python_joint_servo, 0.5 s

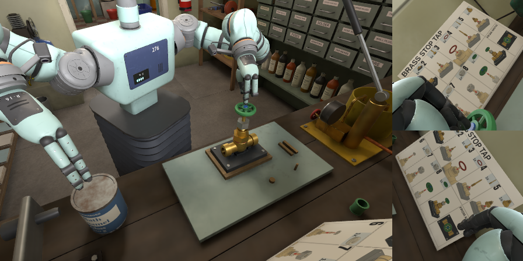R joints 39 137 -25 116 140 -57 31, 393 -406 294, 0 0 -100, 100 0 0, 81, tips 13 -10 103, 18 89 104, 3 90 105. L joints 74 38 -36 117 84 -98 69, 483 -3 232, 21 -18 -96, -73 62 -28, 0, tips 18 -37 67, 14 -41 105, 5 -36 62. Torso joints 260. Base. Camera 679 -439 533, -49 58 -66, 77 63 -2
right.servo_j([0.683, 2.393, -0.444, 2.030, 2.438, -1.001, 0.544])
right.gripper.move(0.081)
right.move_thumb(0.013, -0.010, 0.103)
right.move_index(0.018, 0.089, 0.104)
right.move_middle(0.003, 0.090, 0.105)
left.servo_j([1.292, 0.667, -0.632, 2.034, 1.458, -1.709, 1.207])
left.gripper.move(0.000)
left.move_thumb(0.018, -0.037, 0.067)
left.move_index(0.014, -0.041, 0.105)
left.move_middle(0.005, -0.036, 0.062)
torso.move(0.260)
base.move(0.000, 0.000, 0.000)

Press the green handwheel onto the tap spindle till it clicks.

right.servo_j([0.674, 2.388, -0.435, 2.022, 2.438, -1.006, 0.545])
left.servo_j([1.251, 0.645, -0.634, 2.029, 1.414, -1.698, 1.182])
left.move_index(0.014, -0.040, 0.105)
left.move_middle(0.005, -0.036, 0.063)
torso.move(0.259)
